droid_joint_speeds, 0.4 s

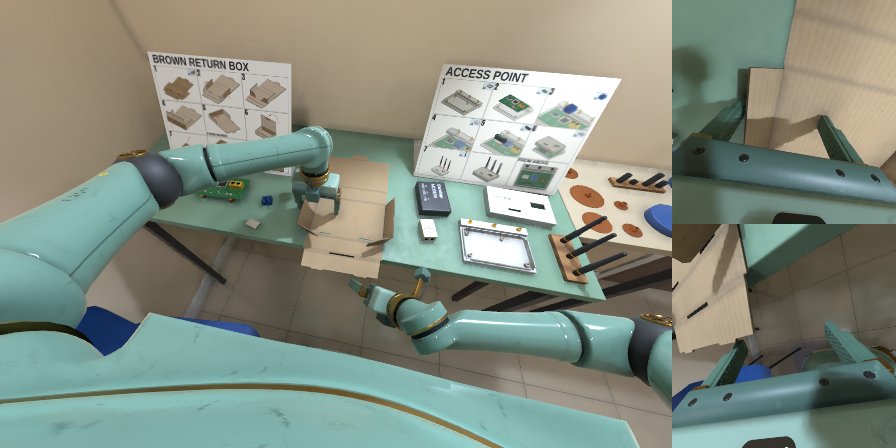R joints 50 38 -103 124 19 -71 -46, 322 -44 772, 46 42 -79, 1 -89 -46, 103. L joints 71 27 -81 85 99 -103 -92, 509 138 838, 0 1 -100, 0 -100 -1, 95. Torso joints 329. Base. Camera 138 13 1351, 53 10 -84, 19 -98 0

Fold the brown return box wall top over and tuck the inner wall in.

[0.09, 0.00, 0.04, 0.06, 0.16, -0.05, -0.04, 0.06, -0.05, -0.03, 0.01, -0.10, -0.07, 0.06, -0.12, 0.13, -0.001, 0.000, 0.000, 0.000]
